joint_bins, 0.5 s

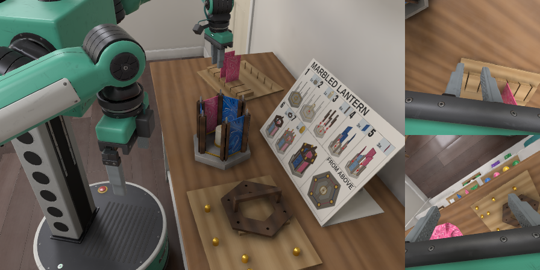R joints 153 80 -130 123 -70 104 -138, 400 -417 323, 0 0 -100, 0 100 0, 110. L joints 105 62 -102 126 -84 86 -75, 455 267 189, 0 -1 -100, -65 76 -1, 27. Torso joints 607. Base. Camera 599 -825 740, -14 77 -63, 98 18 1

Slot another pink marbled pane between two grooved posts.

128 127 128 127 129 129 128 255 132 164 116 96 122 132 54 63 126 128 128 128
